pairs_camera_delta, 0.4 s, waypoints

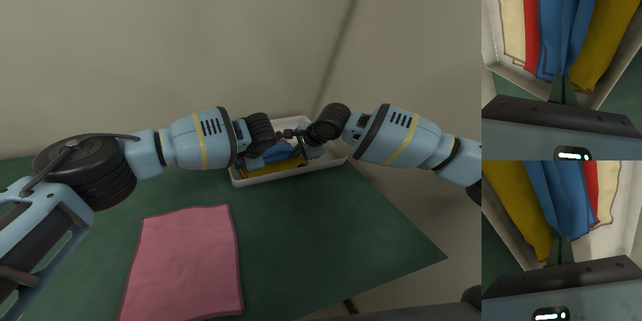R 204 -29 608, -12 33 94, -22 -93 30, 2. L 18 8 571, -11 34 93, 24 92 -31, 4. Base. Head -5 45. Camera 447, 0 -71 -71

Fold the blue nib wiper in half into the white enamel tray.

R: position x=+0 y=+0 z=+0 rotation rx=+0.1 ry=+0.1 rz=-0.1 grip=-1 | L: position x=+0 y=+0 z=+0 rotation rx=+0.1 ry=+0.0 rz=+0.0 grip=-1 | base forward=+0 left=+0 turn_left=+0.0
